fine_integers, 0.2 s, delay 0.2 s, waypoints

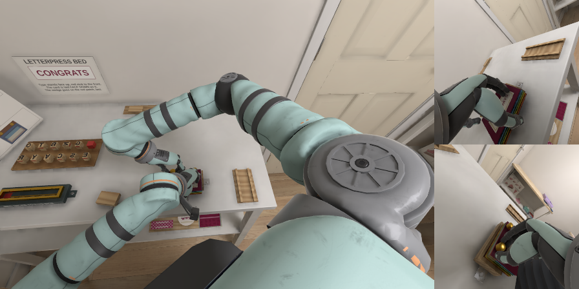R 407 -162 869, 0 1 -100, -62 -79 0, 19, tips 13 24 104, 17 55 105, 3 55 105. L 320 -174 862, 2 -2 -100, -49 87 -2, 53, tips 13 -7 104, 18 -72 105, 4 -72 105. Base. Head -40 49. Camera 90 -50 1415, 45 -42 -79, -64 -77 5
40717,-16178,86950,-29636,10258,68,1863,1262,2363,10427,1745,5475,10529,320,5497,10524,32009,-17383,86231,-7970,30269,-292,5266,1275,-686,10435,1784,-7175,10491,362,-7249,10495,0,0,0,-6983,8501

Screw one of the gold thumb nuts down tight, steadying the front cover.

40775,-16202,86938,-25890,17750,-22,623,1363,3484,10128,1778,4678,10300,320,4950,10326,31996,-17324,85559,-8017,30360,55,5384,1292,-696,10435,1779,-7182,10488,353,-7469,10699,-29,-10,-2,-6854,8521
